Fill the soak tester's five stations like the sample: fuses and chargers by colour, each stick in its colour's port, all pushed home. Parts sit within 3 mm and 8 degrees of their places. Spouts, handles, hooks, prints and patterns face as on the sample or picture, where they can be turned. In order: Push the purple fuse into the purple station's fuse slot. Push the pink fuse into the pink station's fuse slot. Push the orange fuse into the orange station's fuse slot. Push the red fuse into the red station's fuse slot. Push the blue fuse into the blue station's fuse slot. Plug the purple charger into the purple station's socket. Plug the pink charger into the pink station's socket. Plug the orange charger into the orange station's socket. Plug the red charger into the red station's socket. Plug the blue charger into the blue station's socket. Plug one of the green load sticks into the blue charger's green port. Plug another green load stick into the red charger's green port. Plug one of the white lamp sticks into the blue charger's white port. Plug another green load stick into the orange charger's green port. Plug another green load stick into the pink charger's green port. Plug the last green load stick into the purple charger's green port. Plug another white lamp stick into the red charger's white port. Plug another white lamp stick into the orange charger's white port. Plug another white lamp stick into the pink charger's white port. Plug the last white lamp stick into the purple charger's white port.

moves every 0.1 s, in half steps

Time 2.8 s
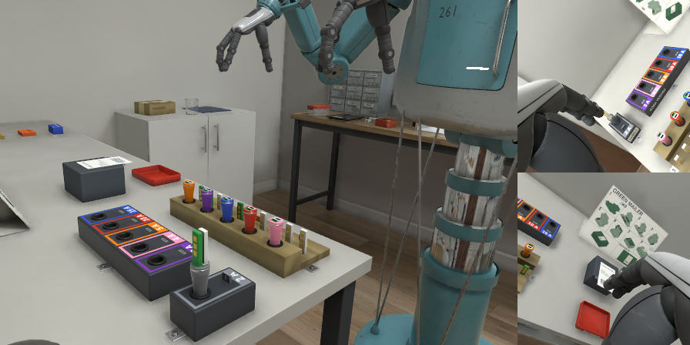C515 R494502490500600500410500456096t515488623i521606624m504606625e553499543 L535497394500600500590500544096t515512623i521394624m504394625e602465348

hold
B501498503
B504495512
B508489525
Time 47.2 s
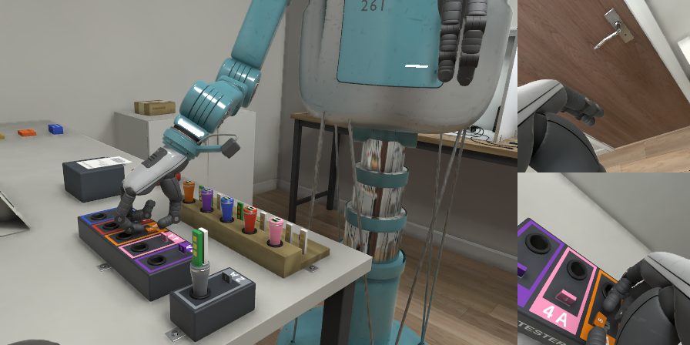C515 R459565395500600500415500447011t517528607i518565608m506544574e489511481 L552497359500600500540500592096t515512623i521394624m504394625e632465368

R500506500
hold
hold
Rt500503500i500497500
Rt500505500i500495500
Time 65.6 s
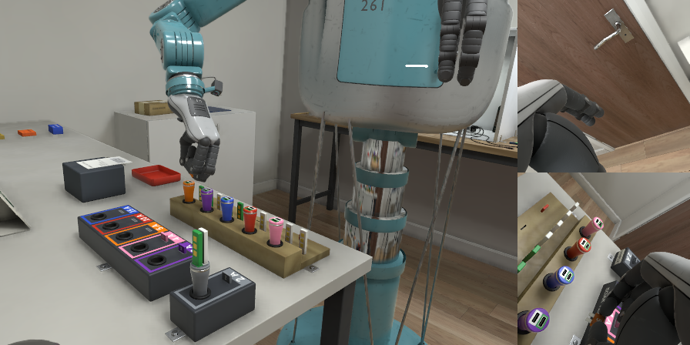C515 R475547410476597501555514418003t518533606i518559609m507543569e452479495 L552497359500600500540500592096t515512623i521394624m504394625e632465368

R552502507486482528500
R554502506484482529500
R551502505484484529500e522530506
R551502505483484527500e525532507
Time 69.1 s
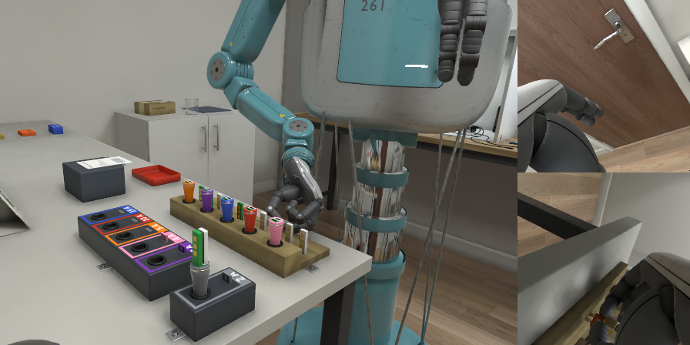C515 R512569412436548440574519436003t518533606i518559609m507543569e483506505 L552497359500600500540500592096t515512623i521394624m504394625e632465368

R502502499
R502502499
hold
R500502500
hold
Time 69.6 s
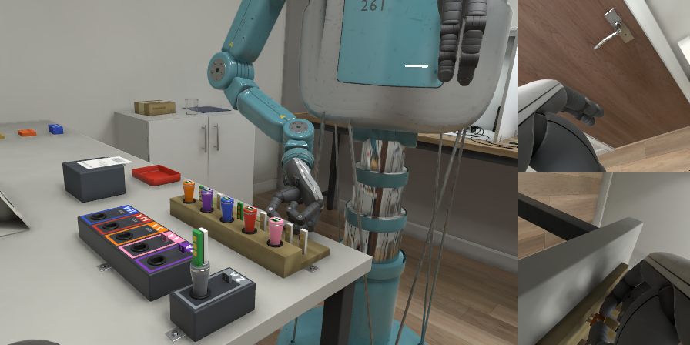C515 R512569412436548440575519436003t518533606i518559609m507543569e484506505 L552497359500600500540500592096t515512623i521394624m504394625e632465368

hold
hold
R500500500495500494500
R498502501489500488500
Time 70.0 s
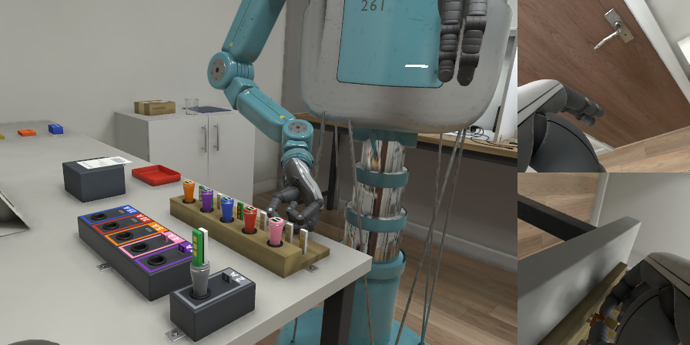C515 R512569412437548439575517436003t518533606i518559609m507543569e484506505 L552497359500600500540500592096t515512623i521394624m504394625e632465368

R497504502487500485500
R497504502487500485500
hold
R500504500
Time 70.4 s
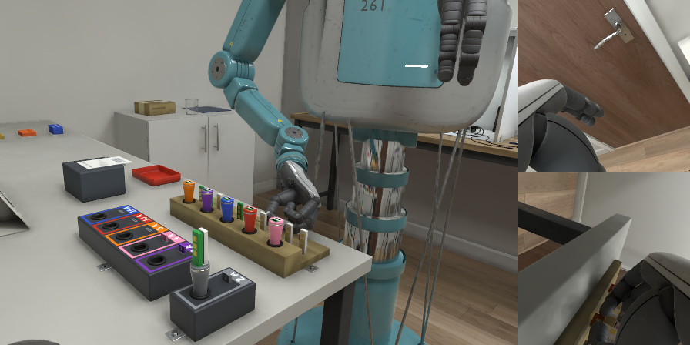C515 R512570412441549435576505435003t518533606i518559609m507543569e484506507 L552497359500600500540500592096t515512623i521394624m504394625e632465368

hold
hold
hold
Rt500501500i501498499
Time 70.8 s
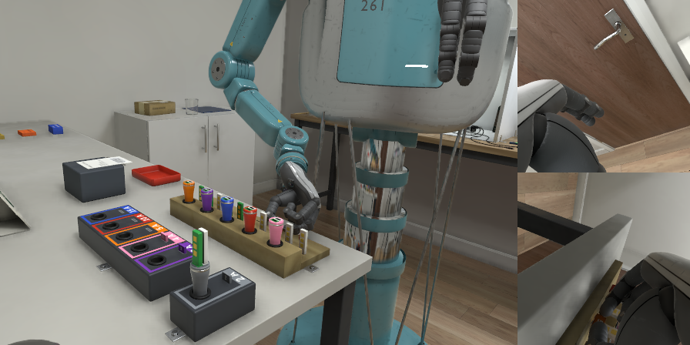C515 R512570412441549435576505435003t518533606i518559609m507543569e484506507 L552497359500600500540500592096t515512623i521394624m504394625e632465368

Rt499500500i500499500
R500500500t500499500i500501500
Rt500498500i499502500
Rt500497500i499503500
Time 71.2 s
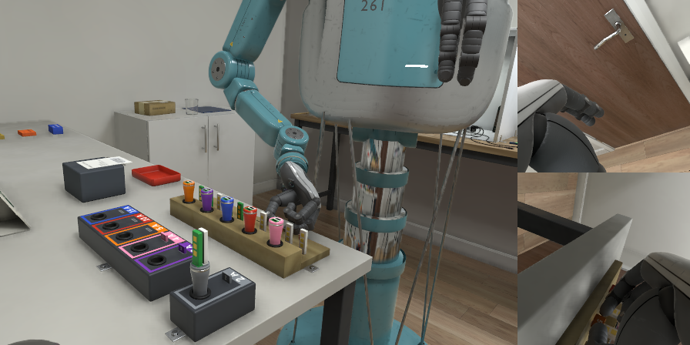C515 R512570412441549435576505435004t518532607i518559609m507543569e484506507 L552497359500600500540500592096t515512623i521394624m504394625e632465368

Rt500496500i499506500m500500502
Rt500498500i500505499m500500504
Ri500503499m500500504
Rm500500503
Rm500500502
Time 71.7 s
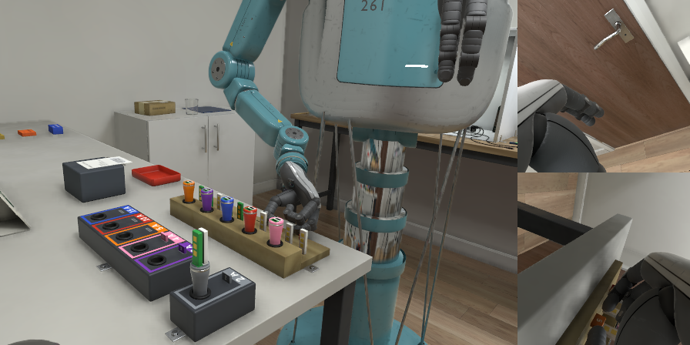C515 R512570412441549435576505435010t518529607i518565608m507543573e484506507 L552497359500600500540500592096t515512623i521394624m504394625e632465368

R500498500
R501492502
R505486504
R507478507499500498500
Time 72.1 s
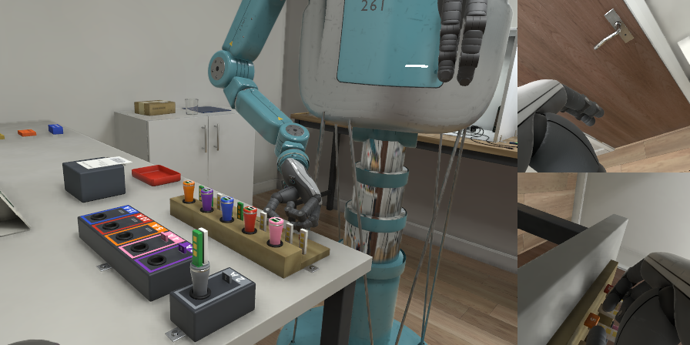C515 R513568413441549435576505435010t518529607i518565608m507543574e484505508 L552497359500600500540500592096t515512623i521394624m504394625e632465368

R509472509
R509470509
R507476507
hold
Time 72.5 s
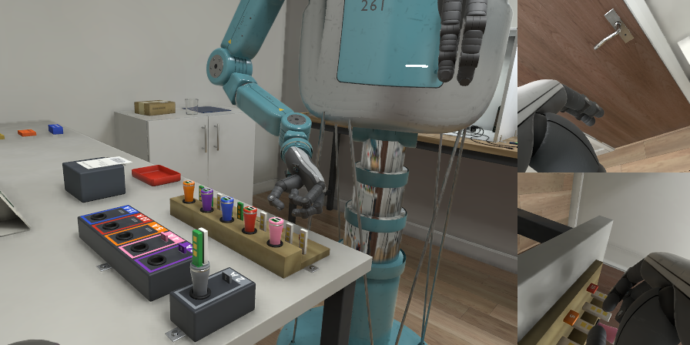C515 R514563414442549435576504435010t518529607i518565608m507543574e482504510 L552497359500600500540500592096t515512623i521394624m504394625e632465368

hold
hold
Rt500499501i500501502
Rt500493509i498509511
Rt501481517i497524517
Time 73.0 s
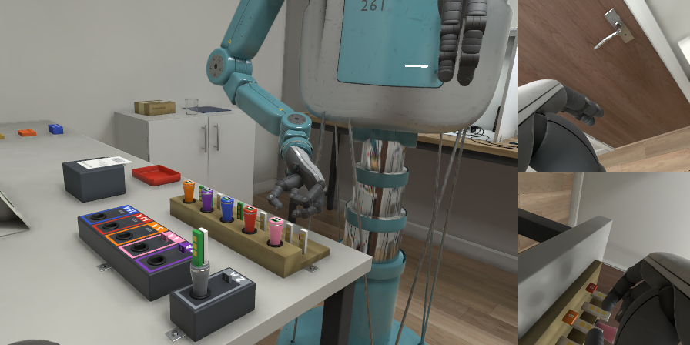C515 R514563414442549435576504435018t518524612i516571616m507543574e482504510 L552497359500600500540500592096t515512623i521394624m504394625e632465368

Rt501468515i498532513
Rt500469507i500526504
Rt498478500
Rt497490499i501507499
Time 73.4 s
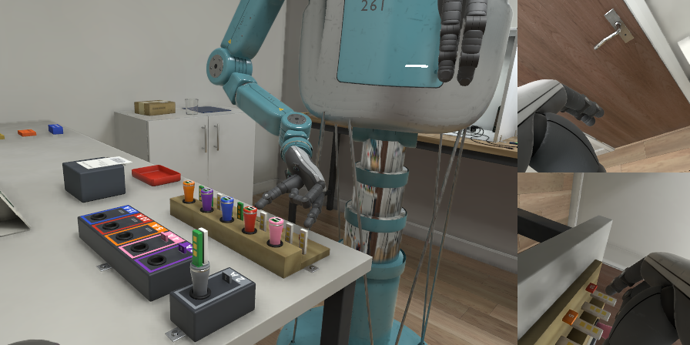C515 R514563414442549435576504435067t517490624i515602624m507543574e482504510 L552497359500600500540500592096t515512623i521394624m504394625e632465368

Rt497496499i500504499
hold
hold
R500480497504512495500t500505502i500492502
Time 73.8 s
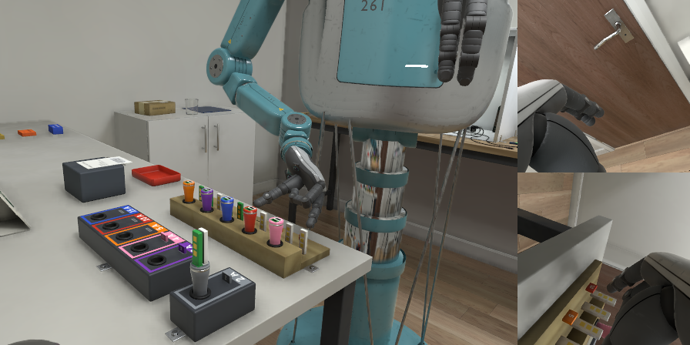C515 R514562414441549436575504434071t515488623i515605624m507543574e482504510 L552497359500600500540500592096t515512623i521394624m504394625e632465368

R499464496509524489500t500511502i500486502
R501462494514530485500t500514501i500484501
R502470496513530483500t500511500i500488500
R500478497510530483500t500508499i500490499e522514489
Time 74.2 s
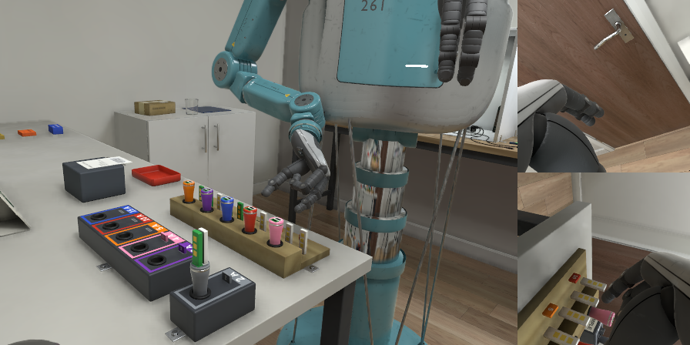C515 R514556414436561453560503420046t515503625i515587625m507543574e486506510 L552497359500600500540500592096t515512623i521394624m504394625e632465368

R500486497510530483500t500510500i500488500
R499492496508530484500t500512500i500488500
R499496496507530483500t500511500i500488500
R498498497506530481500t500510500i500488500
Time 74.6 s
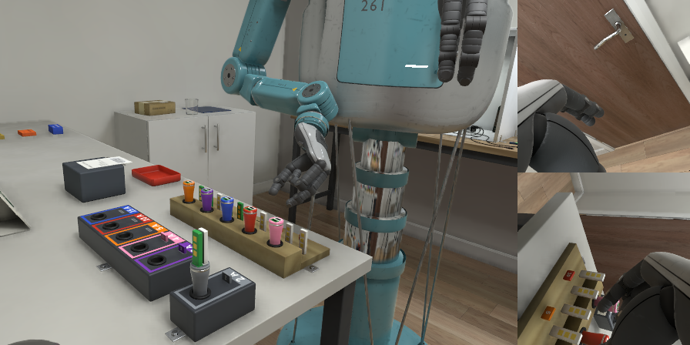C515 R514554414436571471542501409026t515516625i515572625m507543574e492509508 L552497359500600500540500592096t515512623i521394624m504394625e632465368

R498498497506530481500t500509500i500488500
R498498497503530480500t500509500i500493500
R499498496501530482500t500511500i500495500
R498498497501530482500t500506500i500499500
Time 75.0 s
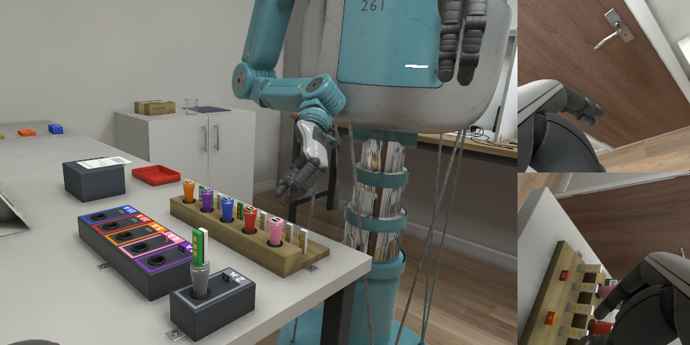C515 R514554414442580487521499402010t515528625i515562626m507543574e499511507 L552497359500600500540500592096t515512623i521394624m504394625e632465368

R498498497501530482500t501508498i502489497m500500499
R498498497499530481500t500502500i500498500m500500501
R496498498498530480500t500503499i500498499
R496498498496530481500t501512497i501492497m500500498
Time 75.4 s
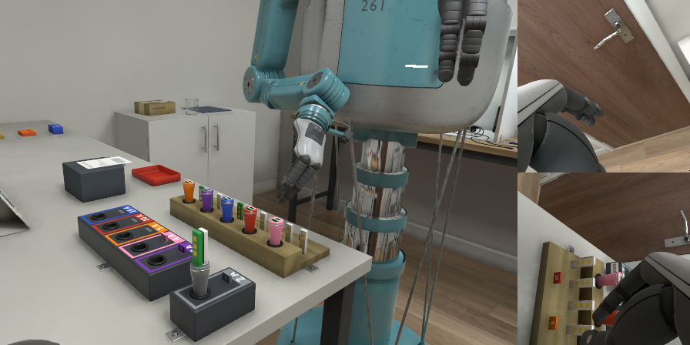C515 R514554414453588498499497400003t516532624i516557624m507543574e505513505 L552497359500600500540500592096t515512623i521394624m504394625e632465368

R496498498496528481500t500501500i500502500m499500500e521504495
R497498500494528482500t500505499i500496499m500500499
R496498498494530482500t499496502i499507503m500500501
R497500500493530483500t500501500i500501500e514502495
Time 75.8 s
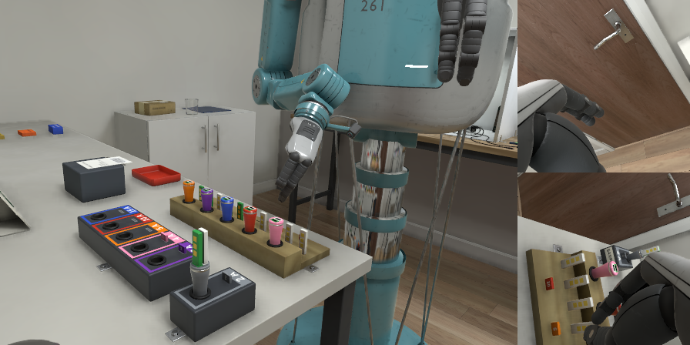C515 R513554414465594503477495403000t516536624i516557625m506543574e510514505 L552497359500600500540500592096t515512623i521394624m504394625e632465368

R496500501493530483500t499497501i499505501e497500492
R496500501491530484500
R497498500490530483500e503500498
R498498501488530484500e496500498
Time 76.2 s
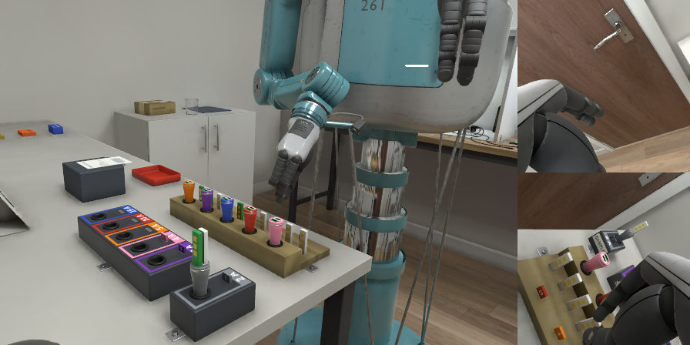C515 R513554414478598503456493411002t515534624i516560625m506543574e511514504 L552497359500600500540500592096t515512623i521394624m504394625e632465368

R496498501488528487500t500499500
R496500501488528487500e501500502
R497500502485530486500e496500501
R497500502485530486500
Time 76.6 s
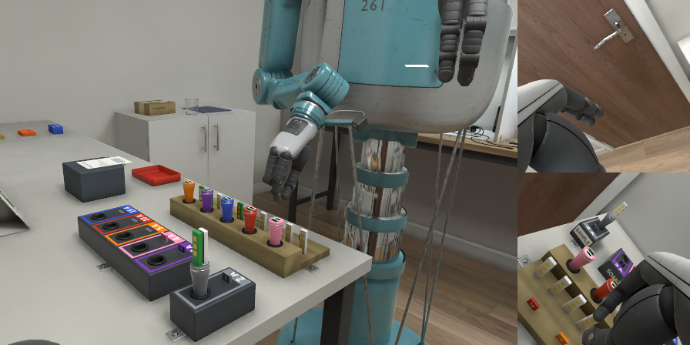C515 R513554414488599497437490423003t515533624i516560625m506543574e511514504 L552497359500600500540500592096t515512623i521394624m504394625e632465368

R498500501486528488500e505500504
R500500500491518494500
hold
hold
hold
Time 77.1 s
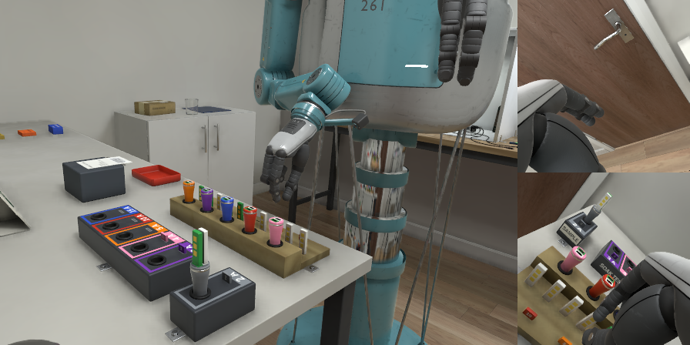C515 R513554414491599492429488431003t515533624i516560625m506543574e512514505 L552497359500600500540500592096t515512623i521394624m504394625e632465368

R498510501
R498522501
R500534500
R500542500
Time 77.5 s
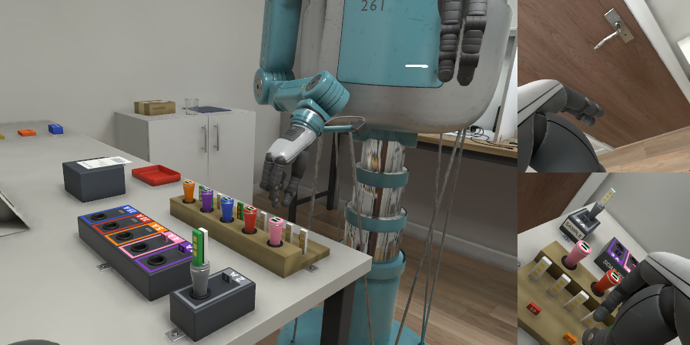C515 R513558414491599493429488431003t515533624i516560625m506543574e512514505 L552497359500600500540500592096t515512623i521394624m504394625e632465368

R500542500
R500536500
R500528500
R500520500
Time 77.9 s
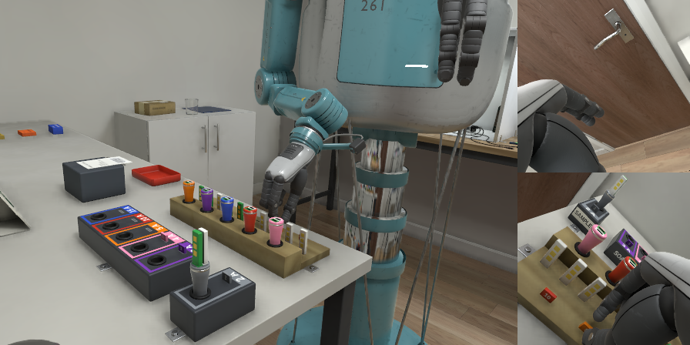C515 R513566414491599493429488431003t515533624i516560625m506543574e512514505 L552497359500600500540500592096t515512623i521394624m504394625e632465368

R500510500
hold
hold
R501502502
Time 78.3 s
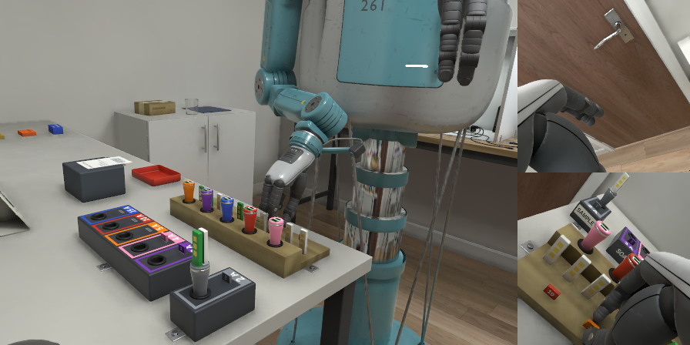C515 R513567414491599492429488431003t515533624i516560625m506543574e512514505 L552497359500600500540500592096t515512623i521394624m504394625e632465368

hold
R501502502
R501502502e492500499
hold
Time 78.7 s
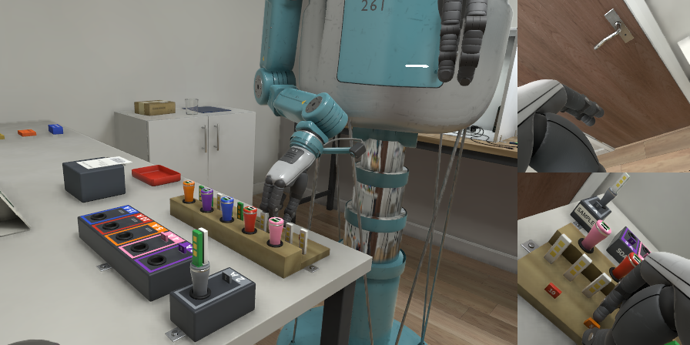C515 R513567414491599492429488431003t515533624i516560625m506543574e512514505 L552497359500600500540500592096t515512623i521394624m504394625e632465368

Rm500500501
hold
Rt500504500i500497500
Rm500500499
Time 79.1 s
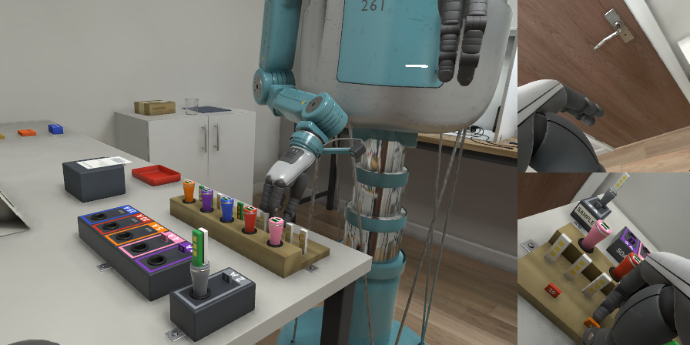C515 R513567414491599492429488431001t515535624i516559625m506543575e511514505 L552497359500600500540500592096t515512623i521394624m504394625e632465368

Rt500504500i500497500
Rt500504500i500496500
Rt500504500
Rt500504500i500496500
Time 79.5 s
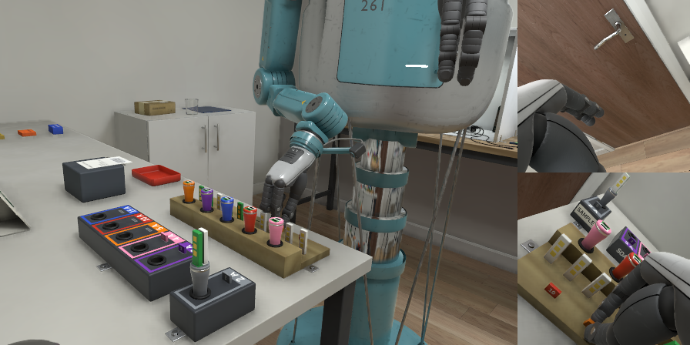C515 R513567414491599492429488431000t515539624i516556626m506544574e511514505 L552497359500600500540500592096t515512623i521394624m504394625e632465368

Rt500501499i500498499
Rt501505498i501494498m500500499
Rt501509496i502490496m500500497
Rt501511496i502490496
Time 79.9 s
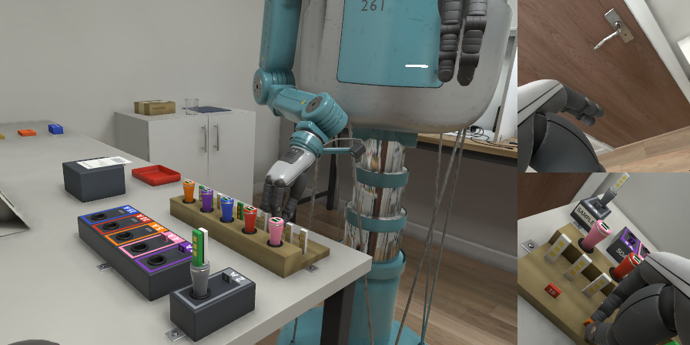C515 R513567414491599492429488431000t515540624i516554625m506544572e511514505 L552497359500600500540500592096t515512623i521394624m504394625e632465368

R500494500i502490496m500500497
R500482500m500500497
R496464498m500500497
R490444497m500500497
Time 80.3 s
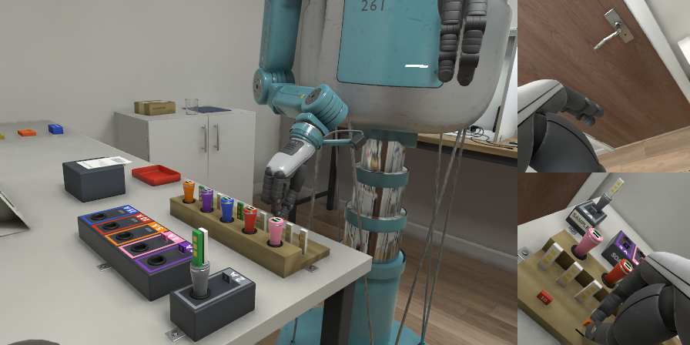C515 R512562414491599492429488431000t515540624i517554625m506544569e511514505 L552497359500600500540500592096t515512623i521394624m504394625e632465368

R474432492
R450430482m500500497
R426440472500500497500e452500475
R408458468m500500497e439496470
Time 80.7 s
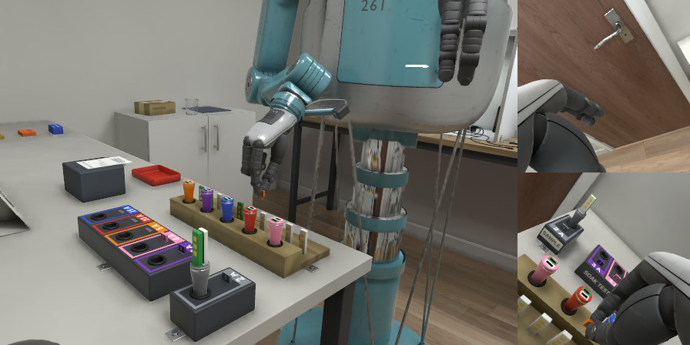C515 R501549410493599493429489431000t515540624i517554625m506544566e506514502 L552497359500600500540500592096t515512623i521394624m504394625e632465368

R399476467502500499500
R398488465502500499500
R398494465502500499500t502510497m500501498
R396498466503500498500
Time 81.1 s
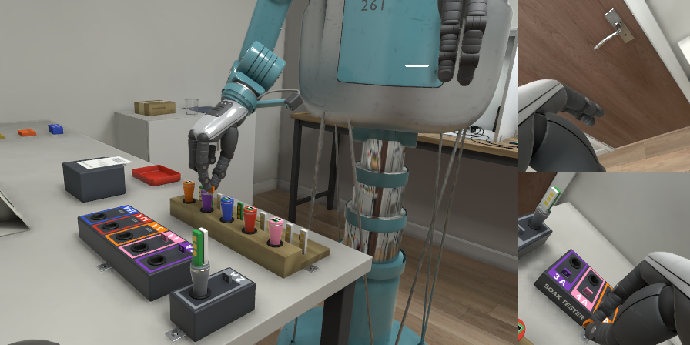C515 R479547403494600494429491430000t515540624i517554625m507545563e493512496 L552497359500600500540500592096t515512623i521394624m504394625e632465368

R399502467
R409508470500500497500
R425516475
R443526482
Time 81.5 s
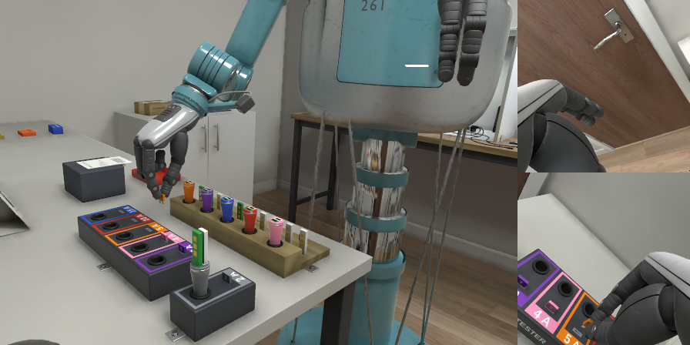C515 R462549397496600495429493430000t515540624i517554625m507545563e484509490 L552497359500600500540500592096t515512623i521394624m504394625e632465368

R465534489500500500500
R481538494e494498495
R492534496
R497528500
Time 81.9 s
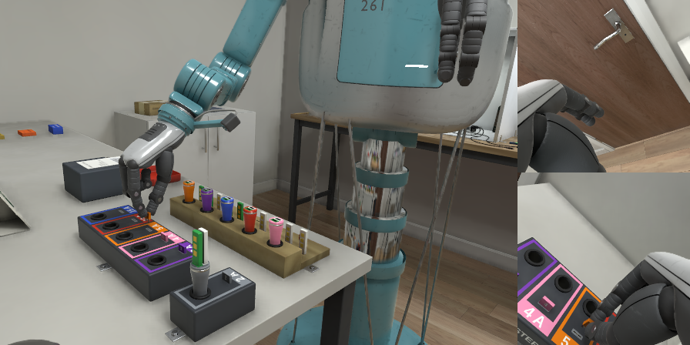C515 R458556396496600495429494430000t515540624i517554625m507545563e483508488 L552497359500600500540500592096t515512623i521394624m504394625e632465368

R501520502
hold
hold
hold
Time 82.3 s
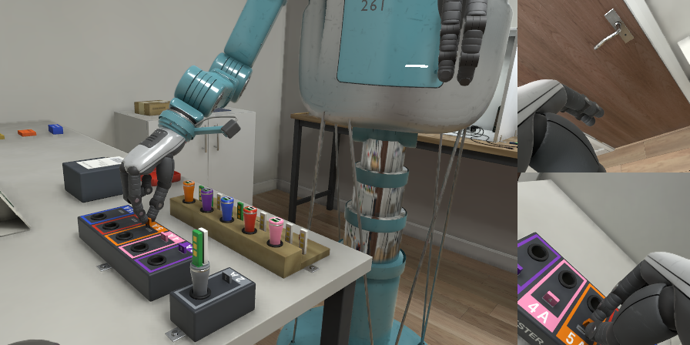C515 R458558396496600495429493430000t515540624i517554625m507545563e483509489 L552497359500600500540500592096t515512623i521394624m504394625e632465368

R502502499503514498500
R502506499506524498500
R502506499504520499500
R500504500
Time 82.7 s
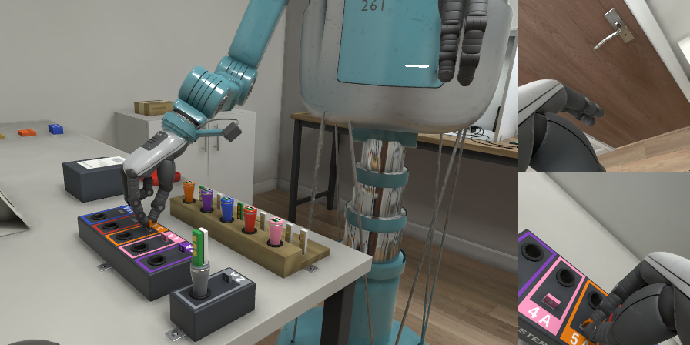C515 R458559396496600498421496439000t515540624i517554625m507545563e487510485 L552497359500600500540500592096t515512623i521394624m504394625e632465368

R498504501
R500506500
R502508499
R503510500
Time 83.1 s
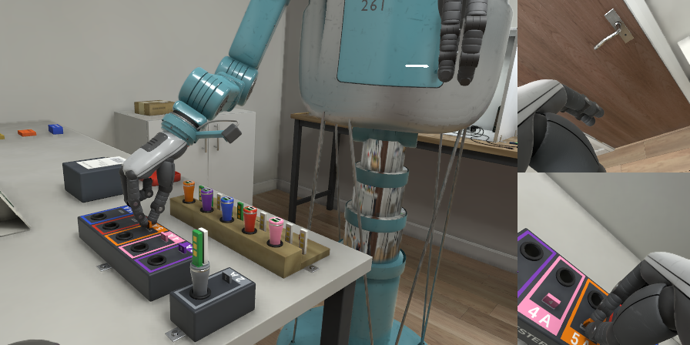C515 R458560396496600498421496439000t515540624i517554625m507545563e487510485 L552497359500600500540500592096t515512623i521394624m504394625e632465368

hold
R501508502
hold
hold
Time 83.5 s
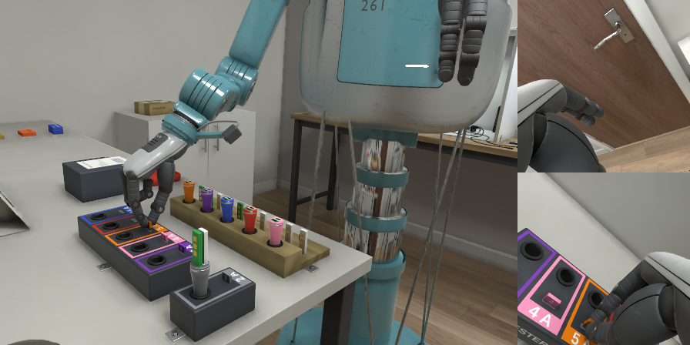C515 R458560396496600498421496439000t515540624i517554625m507545563e487510485 L552497359500600500540500592096t515512623i521394624m504394625e632465368

R500502500
R500498500
R500496500
R500494500
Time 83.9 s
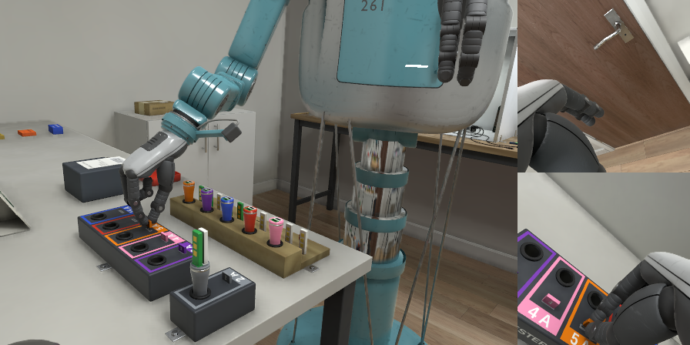C515 R458559396496600498421496439000t515540624i517554625m507545563e487510485 L552497359500600500540500592096t515512623i521394624m504394625e632465368

hold
hold
hold
R498500501t503510496
hold
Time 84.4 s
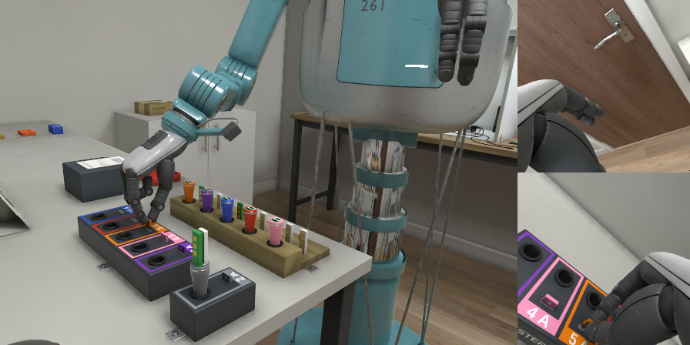C515 R458559396496600498421496439000t516540624i517554625m507545563e487510485 L552497359500600500540500592096t515512623i521394624m504394625e632465368

R497502500
R497504500
R500504500
R500506500
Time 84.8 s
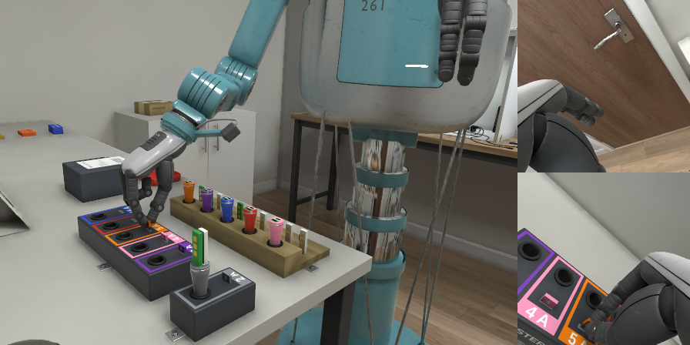C515 R458559396496600498421496439000t516540623i517554625m507545563e487510485 L552497359500600500540500592096t515512623i521394624m504394625e632465368

R501508502
R501508502
hold
hold
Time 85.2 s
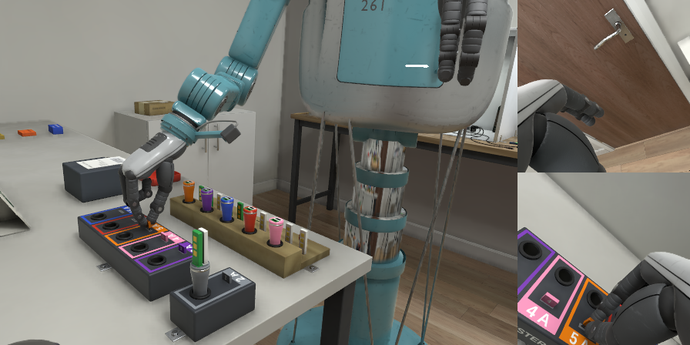C515 R458560396496600498421496439000t516541623i517554625m507545563e487510485 L552497359500600500540500592096t515512623i521394624m504394625e632465368

R500502500
R500498500
R500494500
R500492500
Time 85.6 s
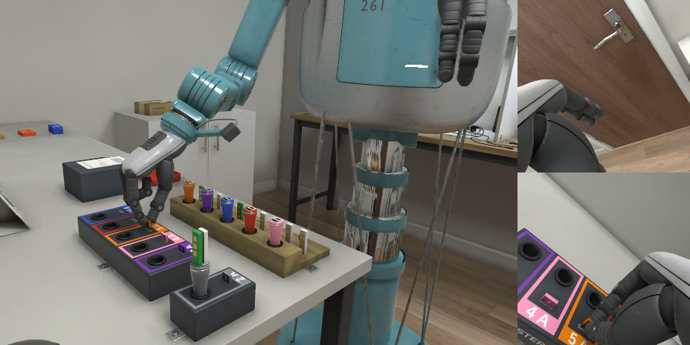C515 R458559396496600498421496439000t516541623i517554625m507545563e487510485 L552497359500600500540500592096t515512623i521394624m504394625e632465368

hold
hold
hold
R500502500500496503500
R500506500498494504500
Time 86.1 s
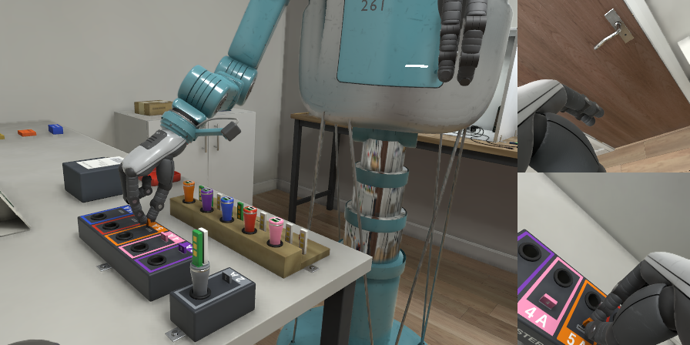C515 R458559396495600498422495438000t516541623i517554625m507545563e487510485 L552497359500600500540500592096t515512623i521394624m504394625e632465368

R500508500
R500508500
R501508502
hold
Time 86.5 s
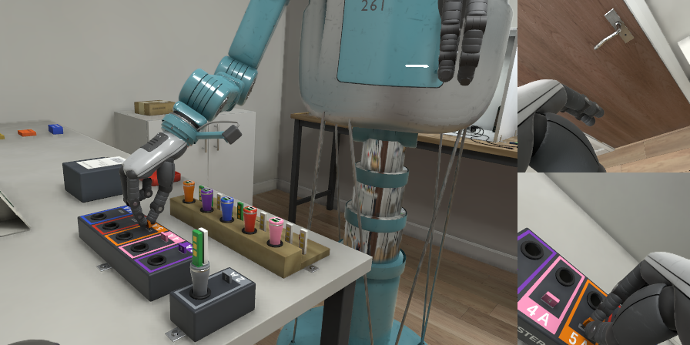C515 R458560396494600497422494437000t516541623i517554625m507545563e487510486 L552497359500600500540500592096t515512623i521394624m504394625e632465368

R503506500
R503506500
hold
R501506502
hold
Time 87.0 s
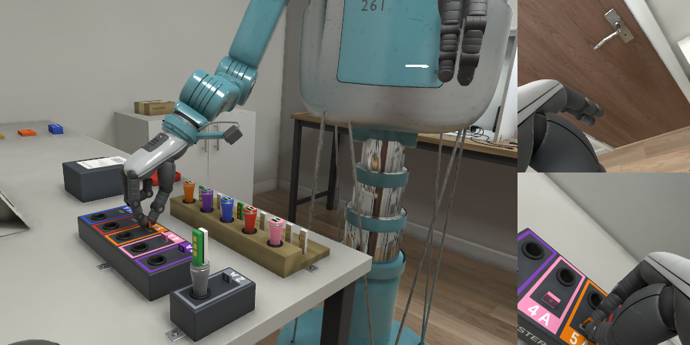C515 R458560396494600497422494437000t516541623i517554625m507545563e487510486 L552497359500600500540500592096t515512623i521394624m504394625e632465368

R501504502
R498500501t502509497i501489496
R498496501
R500494500
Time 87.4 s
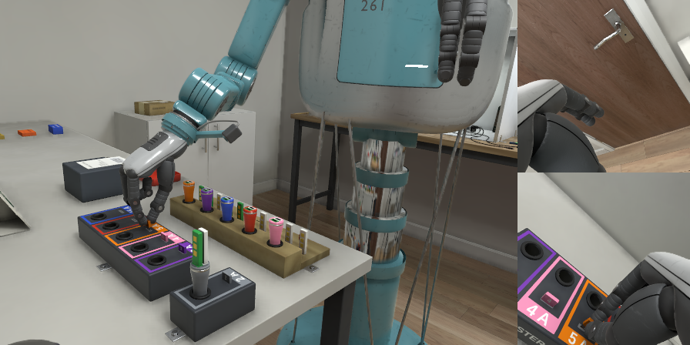C515 R458559396495600497422494437000t516540623i516554625m507545562e487510486 L552497359500600500540500592096t515512623i521394624m504394625e632465368

R500494500
R500496500
hold
hold
R500502500497496502500
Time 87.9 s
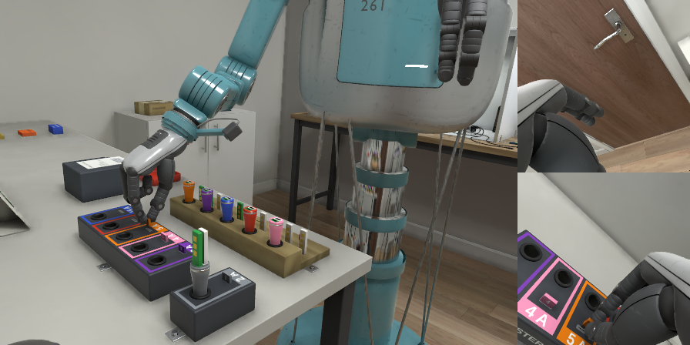C515 R458558396495600497422494437000t516540624i516554625m507545562e487510486 L552497359500600500540500592096t515512623i521394624m504394625e632465368

R501504502494492502500
R501504502
R500502500498498501500
R499504498
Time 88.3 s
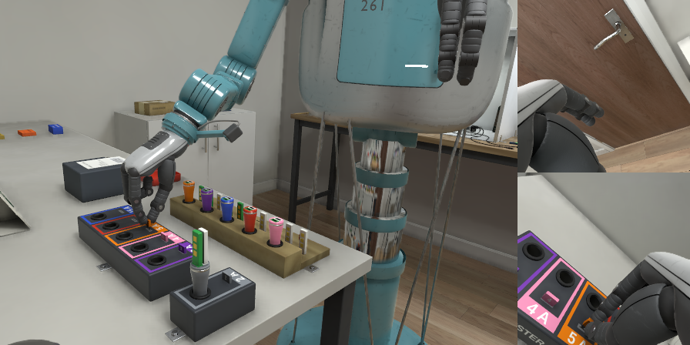C515 R458559396494600494425492435000t516540624i516554625m507545562e486510488 L551497359500600500540500592096t515512623i521394624m504394625e632465368

R500506500
R501508502
R501508502
hold
